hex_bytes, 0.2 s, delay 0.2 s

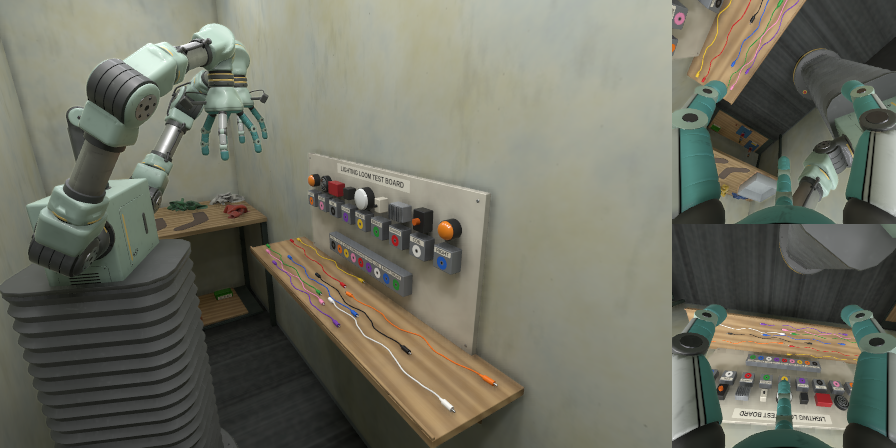R -270 109 946, 0 100 0, -12 0 99, 137, tips 0 -77 147, 66 39 147, -66 39 147. L -302 100 1232, 0 100 0, 18 0 -98, 138, tips 0 77 147, 66 -38 147, -66 -38 147. Base. Camera 640, -1 31 95, 100 4 0

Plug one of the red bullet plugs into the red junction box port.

8008008007FC7F67873E280082A8057B27D580584E7D58057FD7FA8017FC8033D34028007D68007A98287FF8578377FF800800800
